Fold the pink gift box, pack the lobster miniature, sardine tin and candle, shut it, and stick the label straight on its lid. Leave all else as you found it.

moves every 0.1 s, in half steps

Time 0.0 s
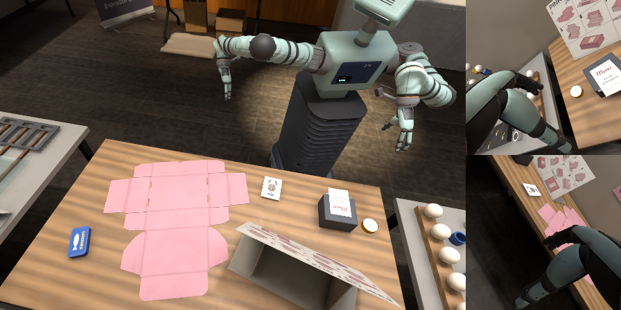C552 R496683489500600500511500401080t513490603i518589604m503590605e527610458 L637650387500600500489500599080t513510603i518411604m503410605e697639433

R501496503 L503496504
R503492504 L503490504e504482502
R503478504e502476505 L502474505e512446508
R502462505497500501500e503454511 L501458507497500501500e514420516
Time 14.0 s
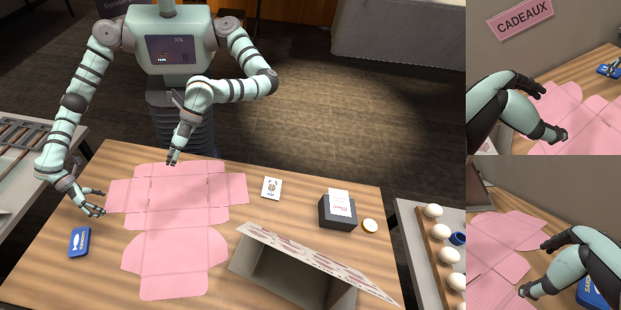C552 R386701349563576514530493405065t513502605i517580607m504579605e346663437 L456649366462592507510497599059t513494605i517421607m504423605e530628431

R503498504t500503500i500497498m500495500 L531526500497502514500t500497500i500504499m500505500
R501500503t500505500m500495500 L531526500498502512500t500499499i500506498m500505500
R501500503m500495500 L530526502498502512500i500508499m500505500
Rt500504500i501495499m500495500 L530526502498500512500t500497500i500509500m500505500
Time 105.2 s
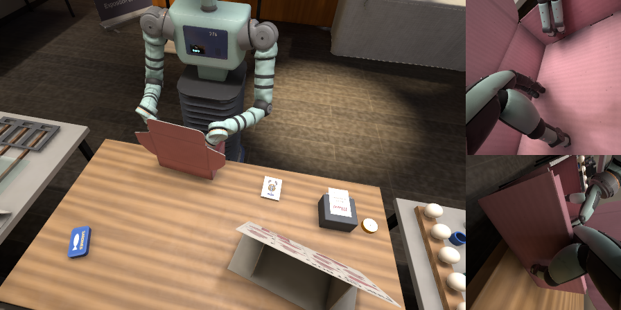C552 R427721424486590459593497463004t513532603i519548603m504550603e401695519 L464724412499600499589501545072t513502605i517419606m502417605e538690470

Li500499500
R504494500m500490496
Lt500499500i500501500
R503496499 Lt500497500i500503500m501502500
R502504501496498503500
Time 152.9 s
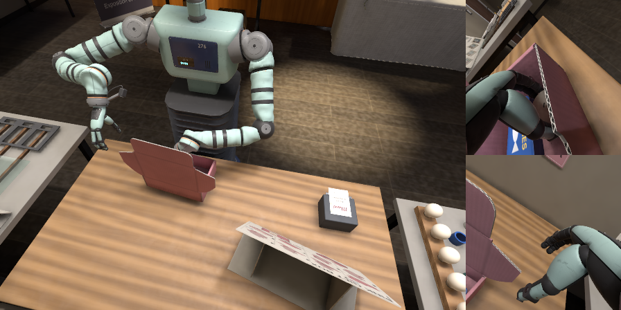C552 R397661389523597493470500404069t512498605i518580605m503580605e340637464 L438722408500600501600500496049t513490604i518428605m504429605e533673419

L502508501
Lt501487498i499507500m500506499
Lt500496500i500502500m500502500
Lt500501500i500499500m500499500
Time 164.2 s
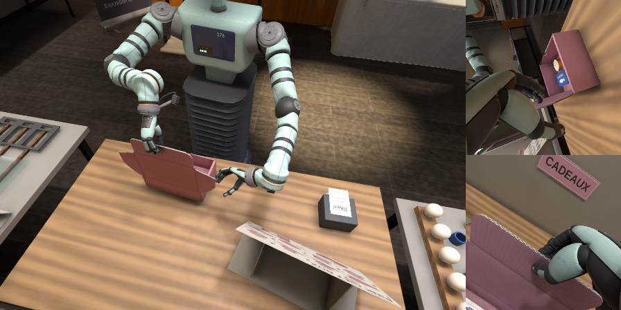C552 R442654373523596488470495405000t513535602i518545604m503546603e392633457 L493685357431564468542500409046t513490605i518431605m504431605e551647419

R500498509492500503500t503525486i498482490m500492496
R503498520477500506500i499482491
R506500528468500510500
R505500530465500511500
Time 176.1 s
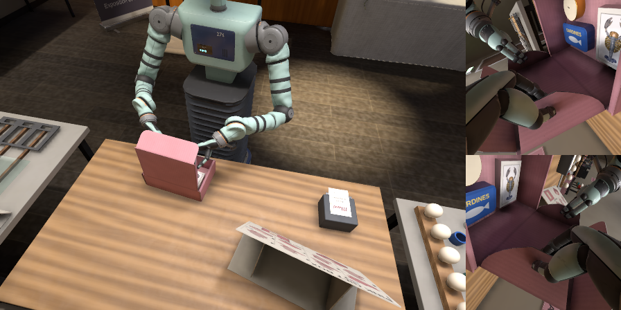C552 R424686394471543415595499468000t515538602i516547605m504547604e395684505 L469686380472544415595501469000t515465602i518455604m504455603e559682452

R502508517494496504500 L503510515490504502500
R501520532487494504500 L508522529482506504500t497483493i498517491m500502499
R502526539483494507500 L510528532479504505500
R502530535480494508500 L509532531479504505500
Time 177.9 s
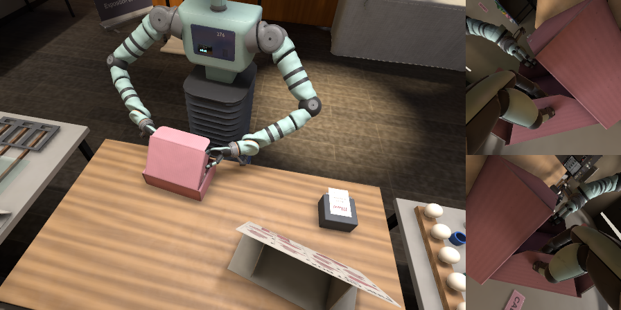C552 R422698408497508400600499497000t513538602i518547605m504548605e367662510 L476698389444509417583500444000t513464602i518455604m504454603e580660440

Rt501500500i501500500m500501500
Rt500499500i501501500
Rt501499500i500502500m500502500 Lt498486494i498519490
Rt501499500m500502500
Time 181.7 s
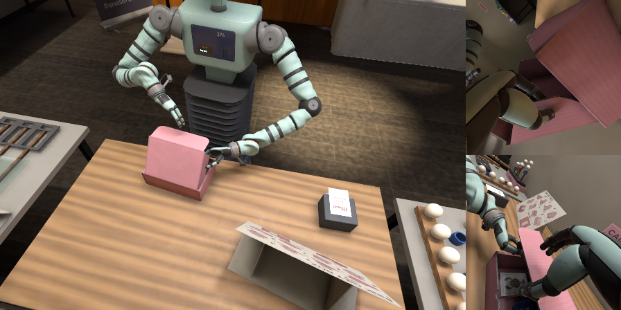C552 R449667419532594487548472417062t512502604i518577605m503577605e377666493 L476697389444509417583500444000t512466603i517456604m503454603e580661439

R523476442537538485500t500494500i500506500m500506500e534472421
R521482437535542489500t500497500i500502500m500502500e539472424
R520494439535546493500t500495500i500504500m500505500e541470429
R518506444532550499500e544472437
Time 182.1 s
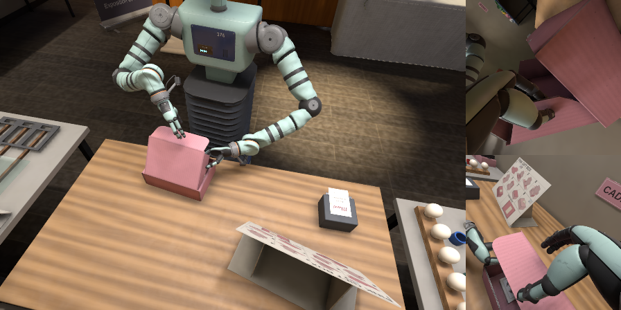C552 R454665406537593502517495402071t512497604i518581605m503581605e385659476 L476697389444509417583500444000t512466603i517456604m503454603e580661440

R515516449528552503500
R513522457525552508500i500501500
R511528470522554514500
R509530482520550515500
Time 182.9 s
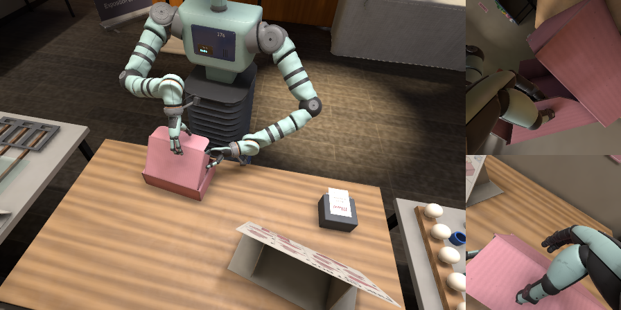C552 R457672396530595507468517407074t512496604i518583605m503583605e398652462 L476697389444509417583500444000t512466603i517456604m503454603e580661440

hold
hold
R502508501503500499500
R504520500505500498500m500499500
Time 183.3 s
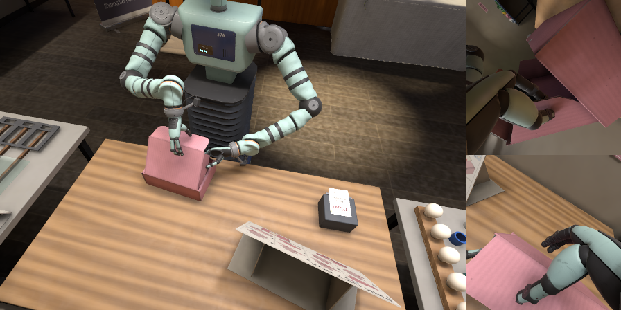C552 R458674396530595508468518407074t512496604i518583605m503583605e399652462 L477697389444509417583500444000t512466603i517456604m503454603e580661440

R503528499505500498500
R499530497505500498500
R496530494509500496500
R494528490512500495500t501503500i500497500m500498500
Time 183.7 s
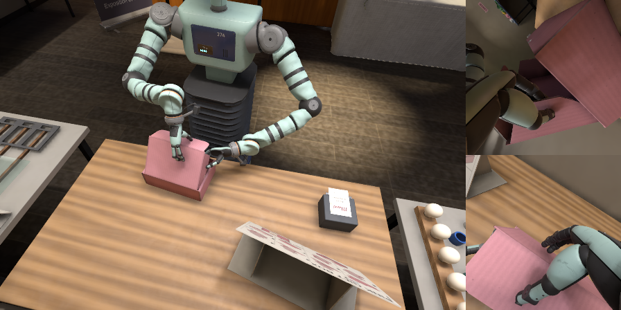C552 R458681395532594514469525408076t512494604i518583605m503582605e400654462 L477698389444509417583500444000t512466603i517456604m503454603e580661440

R494524490t501508501i500496501
R494518490497500501500t501510502i500496501m500498500 Lt502485494m500501500
R495512493i500496500m500497500
R496506495495500502500i500497500
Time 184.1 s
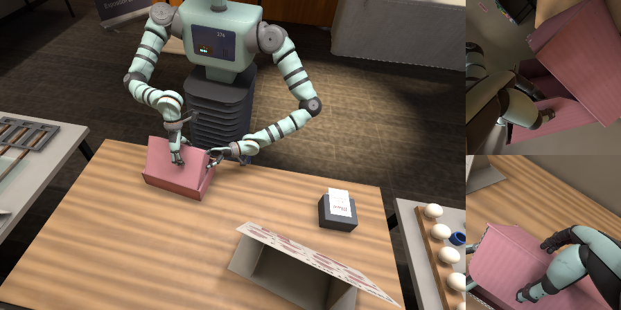C552 R457684393532594515469525408068t513498605i518577606m503580605e401655462 L477697389444509417583500444000t512466603i517456603m503454603e580661439

R497502496t500507501
hold
Rt500507500
hold
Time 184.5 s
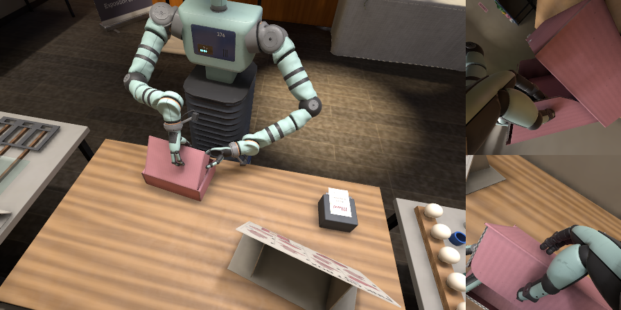C552 R457685392532594514469524408066t513499605i518577606m503579605e401655462 L477697389444509417583500444000t512466603i517456603m503454603e580661439

hold
Rt500506501
Lt501488496i500514493
Lt500496499i500505498m500501500
Lt500501500i501500500m500499500
Lt500501500i501499500m500498500
Rt500507500i500499500m500498500 Lt500501500
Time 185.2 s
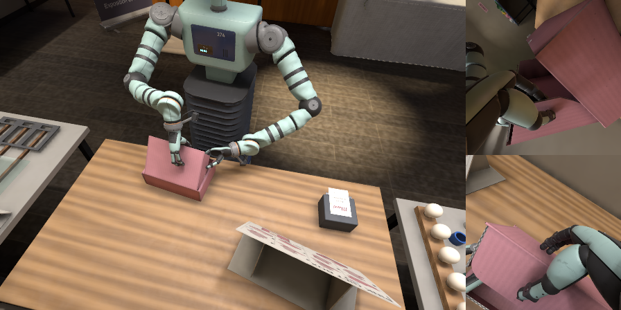C552 R457685392532594514469524408066t513499605i518577606m503579605e401655462 L476698389444509417583500444001t512468603i517455604m503454603e580661439

Lm500499500
Lt501501500i500498500m500498500
Lt501507500i500492501m500494501
Rt500506501 Lt501509500i501491501m500493501
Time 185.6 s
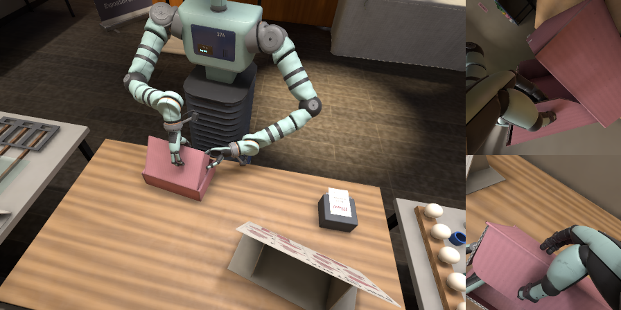C552 R457685392532594513469524408065t513500604i518576606m503579605e401655462 L476698389444509417583500444007t512471603i517452604m503451603e580661439

Lt501509501i501492501m500494502
Lt500504501m500496501
hold
L500498504t500501500i500498500m500498500
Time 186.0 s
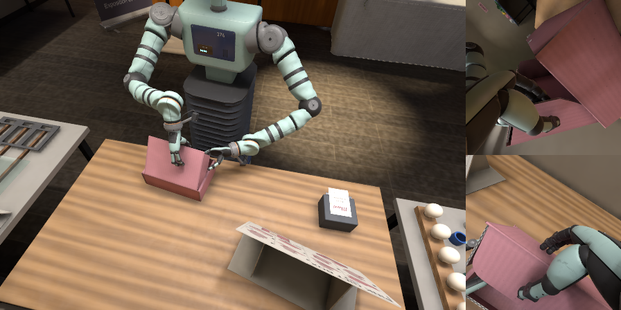C552 R457685392532594513469524408065t513500605i518576606m503579605e401655462 L476698389444509417583500444021t512478604i518444605m503444605e580661439

L504502518i500498500m500498500
L510504532
L515504541e520504522
R500500504 L520500544e524500524
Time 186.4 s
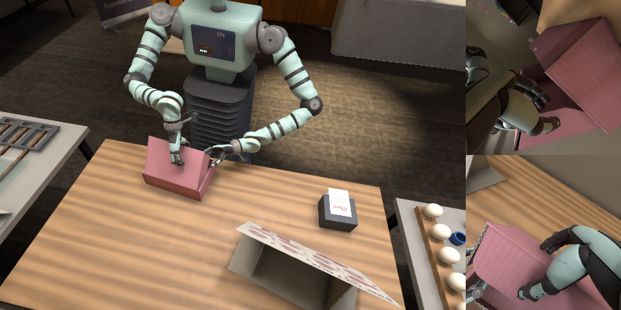C552 R457685392532594513469524408064t513500605i518576606m503579605e401655462 L479699394444509417583500444024t512479604i518443605m503442605e583662443

R503510513488500505500 L533496542e533492528
R505520521476500508500i500498500m500497500 L547494535e541480526
R505524525470500509500 L561492527e545464518
R505526525469500509500t500506500i500499500 L563490517e542456510
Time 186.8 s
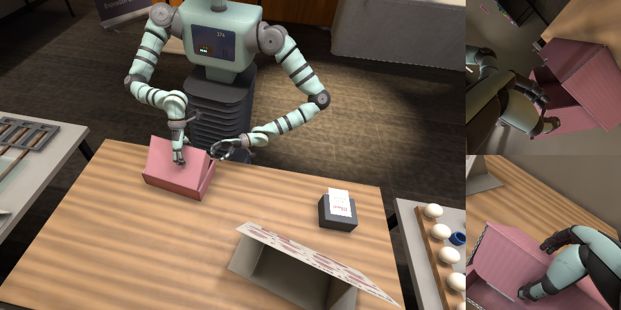C552 R458688395527596500468508406064t513500605i518575606m503578605e399660467 L489698402445509417583499444024t512479604i518443605m503442605e592658449

R504528522469500509500 L540492509e525470504
R505530521470500509500 Le506492501
R505530521470502509500 L498498499
R503530520470502509500t500504500
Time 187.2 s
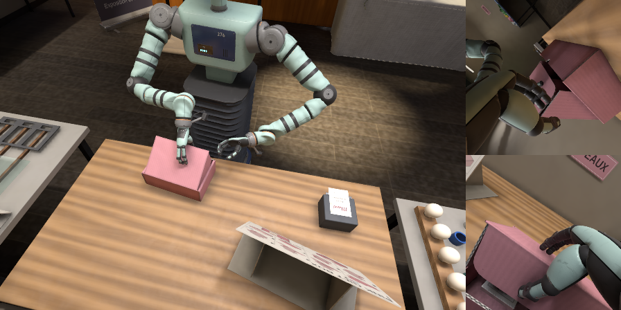C552 R459694398519596477468484406063t513501605i518575606m503578605e398667474 L494698403444509417583500444024t512479604i518443605m503442605e595654450

R503532520471500508500t500501500m500499500
R504532518474500507500t500499500m499500500
R503520513484500505500m500499500
Rm500499500
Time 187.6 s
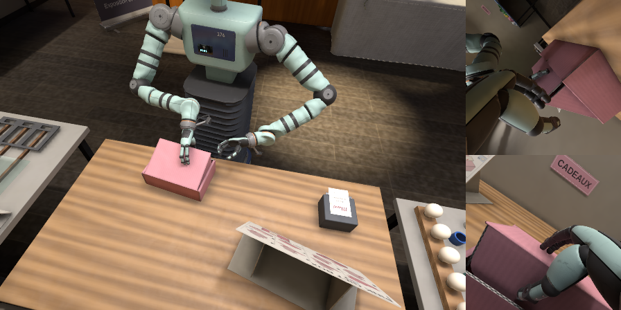C552 R460700401514591461470466411067t513498604i518576606m503580605e398672480 L494698402444509417583500444024t512479604i518443605m503442605e595654450

R499500502498500499500i500499500
Rt500504501m500498500
hold
Rt500505501
Ri500501500
Rt500509501i500497500m500496501
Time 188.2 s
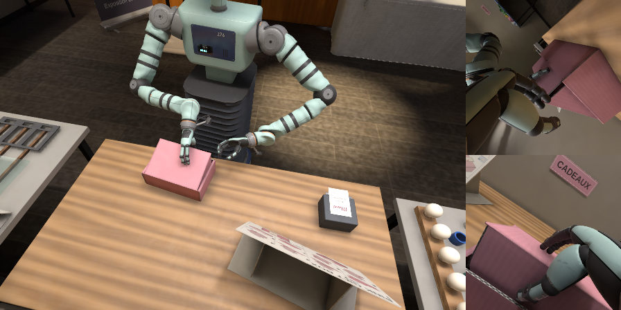C552 R460700401514591461470466411068t513497604i518576606m503580605e398672480 L494698402444509417583500444024t512479604i518443605m503442605e595654450

L500498500
hold
Rm500496500
hold
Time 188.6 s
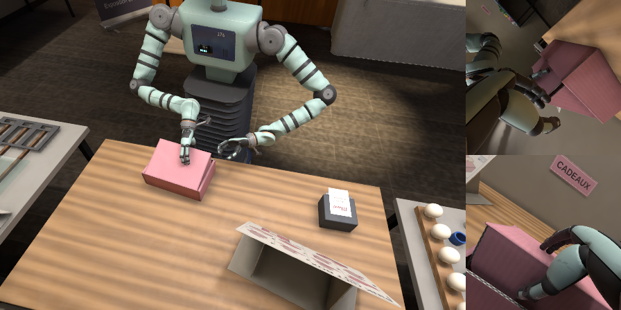C552 R460700401514591460470466411065t513499605i518575606m503579605e398672480 L494698402444509417583500444024t512479604i518443605m503442605e595654450

hold
R503500508505500498500t500503500i500499500m500498500
R507502517509500496500t501500500i500499500m500500501
R509508522509500496500t500498500i500501500m500499500
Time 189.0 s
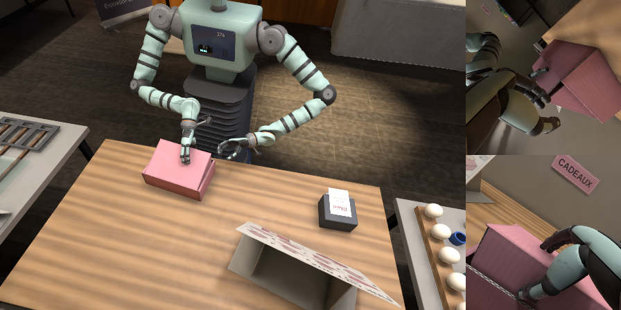C552 R461701402515592463469469410067t513499604i518576605m503582605e398673480 L494698402444509417583500444024t512479604i518443605m503442605e595654450

R508516524t500499500i500499500m500498500
R506522523504500500500t500498500i500501500m500499500
R507524522t500498500i500501500m500499500e501506507
R504524518t500493499i500511499m500504500
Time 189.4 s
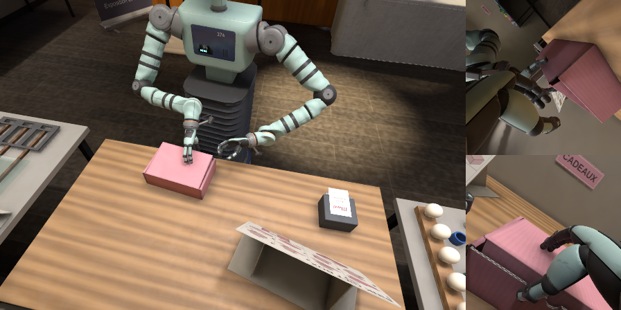C552 R462705407515593466469472409072t513497605i518577605m504585605e399675483 L494698402444509417583500444024t512479604i518443605m503442605e595654450

R503520513501500498500m500505500
R502514510t500495499
R501512507m499502501
Ri500501500
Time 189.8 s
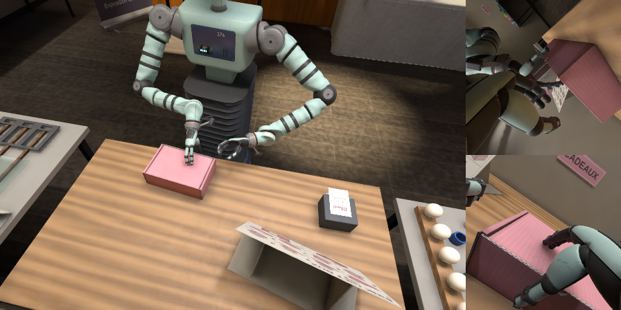C552 R463709409515593466469471409080t513491604i518587605m504592604e399676484 L494698402444509417583500444024t512479604i518443605m503442605e595654450

Rm499498501 L497498501
R499492502m499497501
R498480504m499496501
R498466508
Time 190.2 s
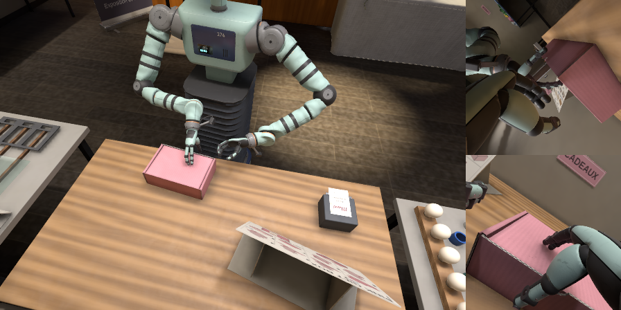C552 R463707409516593466469472409080t513491603i518588605m503590605e399676484 L494698402444509417583500444024t512479604i518443605m503442605e595654449

R496454512e495494497
R493442514e491492495
R490438515e492496498
R490458511
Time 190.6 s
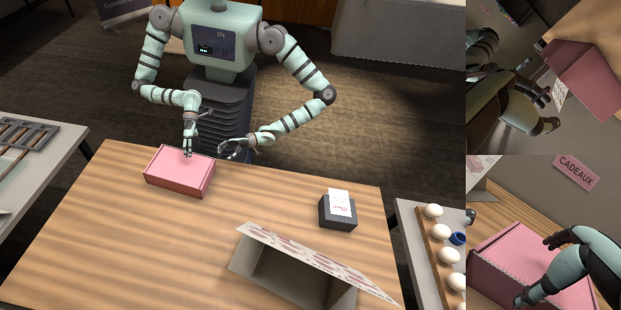C552 R462696411516593466469472409080t513490603i518588605m503589606e398675484 L494698402444509417583500444024t512479604i518443605m503442605e595654450

hold
hold
hold
L542496488504478500500
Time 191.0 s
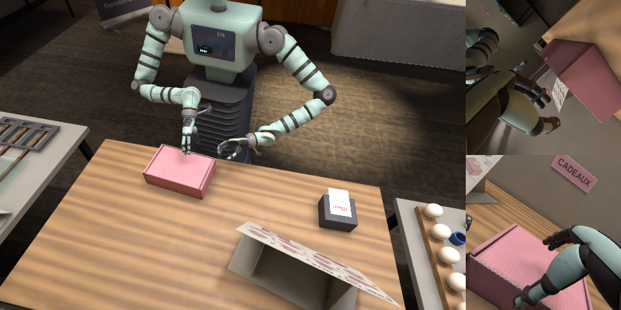C552 R461695412516593466469472409080t513490603i518588605m503589606e398675484 L495698401446509416584500446024t512479604i518443605m503442605e595654450

L584496473509454500500
L602494472510446503500
L609492475512444506500
L612490479516446513500
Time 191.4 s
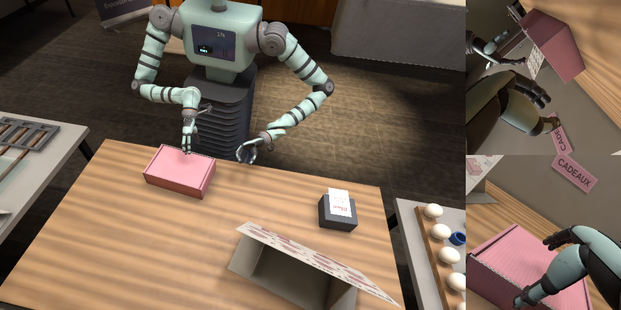C552 R462695412516593466469472409080t513490603i518588605m503589606e398676484 L519697394481518403598506482024t512479604i518443605m503442605e602661473

L612486483517450520500i500499500m500499500e491538619
L615482487518454525500e490522598
L617480491522456532500e508492567
L616480492523460539500t500501500
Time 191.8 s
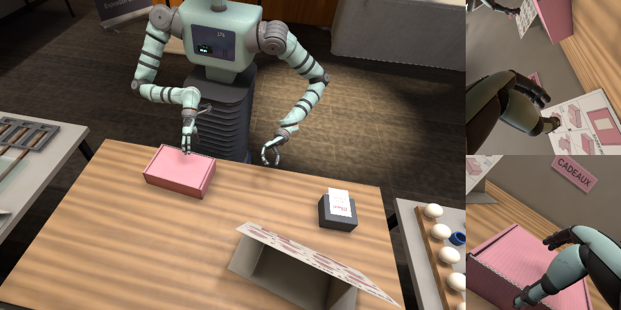C552 R461695412516593466469472409080t513490603i518588605m503589606e397675484 L544694391508533406595526517025t512479604i518442605m503441605e602664492

L615478494522464541500
L615474492522466545500e522464532
L616474490523470548500i500499500e518466525
L617476486520474549500e529446506
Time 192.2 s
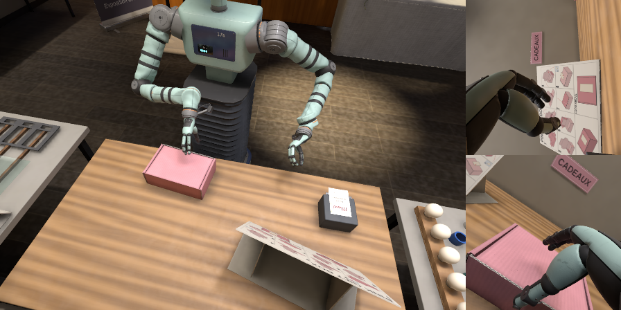C552 R461695412516593466469472409080t513490603i518588605m503589606e398676484 L570690388513553416575550544026t512480604i518441605m503441605e608655498

L617476482519474550500t500501500m500499500e542414484
L617478477518476552500e542398458
L617484475518478552500e532398447
L613494473516480551500e518416439
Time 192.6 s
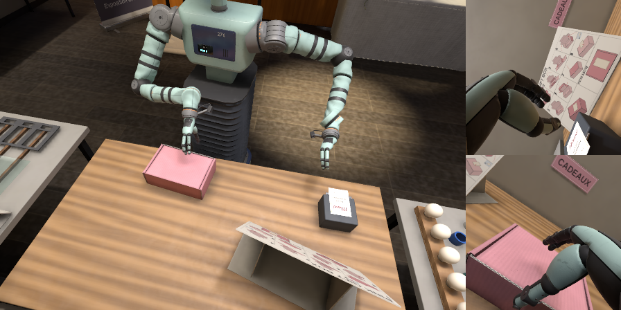C552 R462695412516593466469472409080t513490603i518588605m503589606e397675484 L595688383502569427543565562027t512481604i518441605m503440605e616634490

L605506475516480551500
L581522483515480546500
L553534489510484537500
L527524496505490521500
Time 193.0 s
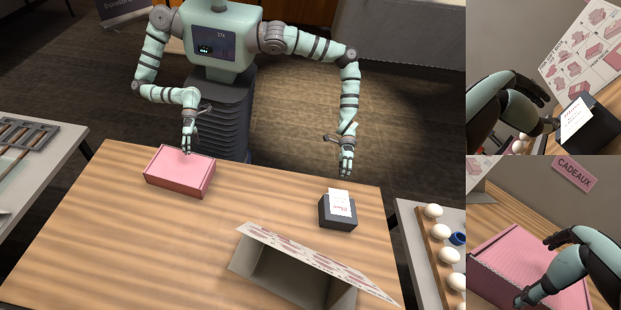C552 R461695412516593466469472409080t513490603i518588605m503589606e397676484 L609694379488574434515567572027t512481604i518441605m503440605e616629480

L509506500
L499498502502498501500
hold
hold
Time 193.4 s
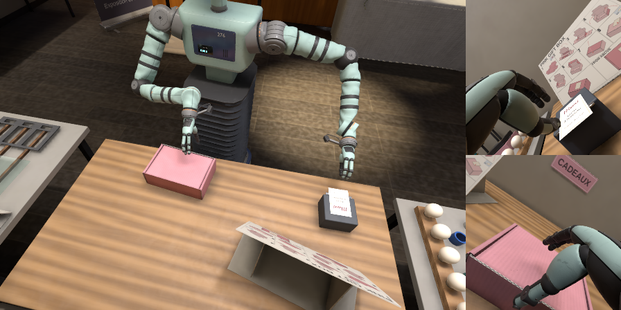C552 R461695412516593466469472409080t513490603i518588605m503589606e397676484 L610695379488574434513567573027t512481604i518441605m503440605e616630479

L500518504487500500500
L499542506476500503500
L497550505470498505500
L495548504473498504500
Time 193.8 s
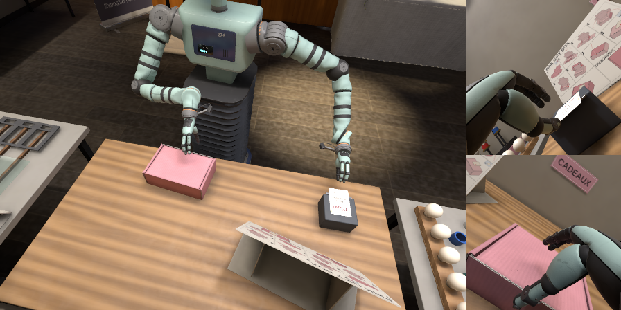C552 R462695412516593466469472409080t513490603i518588605m503589606e397676484 L610703379487562422510579561028t512481604i518441605m503440605e613644480

L494536495478500504500t501496500i500502500m500501500
L493524483483500502500t500498500m500502500
L493512478488500501500t500497500m500501500
L494502477493500501500t501494499i500504499m500503499
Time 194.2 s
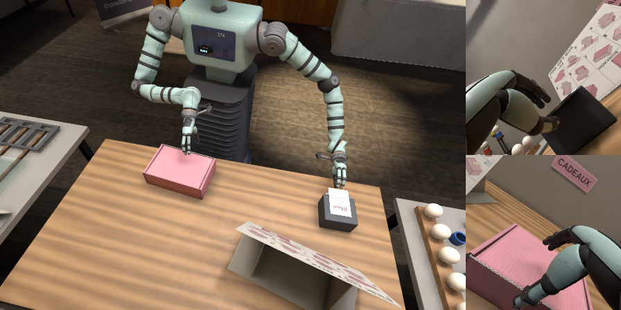C552 R461695412516593466469472409080t513490603i518588605m503589606e397676484 L608708375485552416509585551023t513478604i518443605m503442605e606656475

L496498478496498500500t500499500i500501500m500501500
L495498479497498501500t500496499i500503499m500502499
L497498487t500501500i500499500m500500501
Lt500502501i500499501
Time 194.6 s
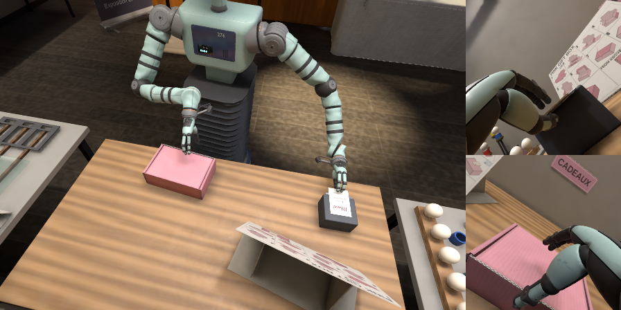C552 R461695412516593466469472409080t513490603i518588605m503589606e397676484 L608709371485550415508586550019t513475604i518445605m503443605e603659471

Lt500503501
Lt500500501i500501501m500503500
Lt500496500i500506500m500506500
Lt500495500i500507500
Lt500495500i500507500m500506500
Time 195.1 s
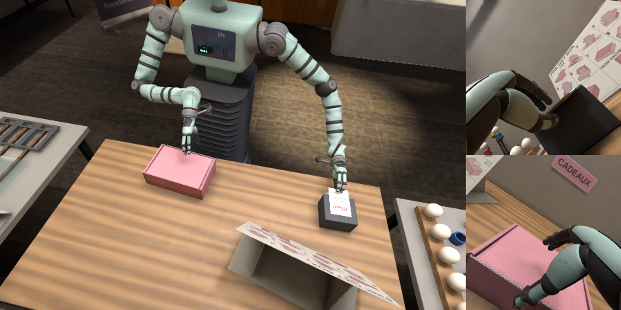C552 R461695412516593466469472409080t513490603i518588605m503589606e397676484 L608709371485550415508586550014t513474604i518448606m503448606e603659471

Lt500496500i500507500m500506500
Lt500496500i500507500m500506500
Lt500496500i500507499m500506499
Lt500495500i500503499m500506499
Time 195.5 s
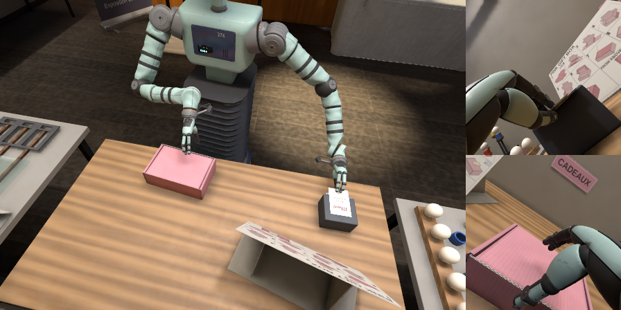C552 R461695412516593466469472409080t513490603i518588605m503589606e397676484 L608709371485550415508586550003t513470605i518454606m503454606e603659471

Lt500495500m500501500
L498494504t500494499
L499490506t500495498i499505498m500503498
L500486509t501492497i499509497m501506497
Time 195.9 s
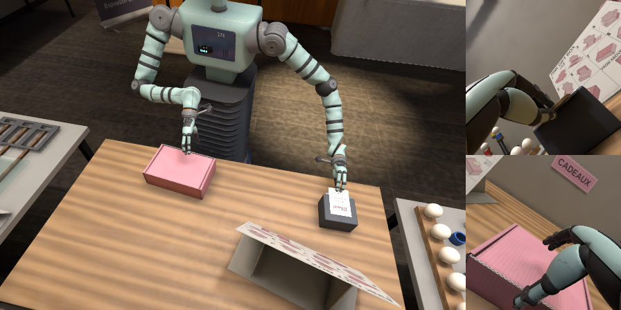C552 R461695412516593466469472409080t513490603i518588605m503589606e397676484 L608708371485550415508586550000t513467605i518455606m503454606e604658471

L500482513t501488495i499512495m501508496
L502474519t501487495i499511496
L502468523m500505498
L500466522
